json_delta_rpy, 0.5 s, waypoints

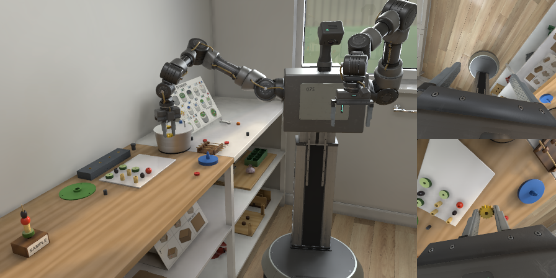R 240 -694 170, 0 0 -100, -60 80 0, 31. L 451 56 301, 0 0 -100, 0 -100 0, 110. Base. Camera 1833 -206 743, -92 -18 -34, -17 98 -4

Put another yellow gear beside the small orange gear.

{"right": {"position": {"x": 2.0, "y": 0.0, "z": -0.5}, "rotation": {"roll": 0.0, "pitch": 0.1, "yaw": 0.0}, "grip": 0.00}, "left": {"position": {"x": 2.0, "y": 0.0, "z": -0.8}, "rotation": {"roll": 0.0, "pitch": 0.1, "yaw": 0.0}}, "base": {"forward": -97.7, "left": 0.0, "turn_left": 0.0}}
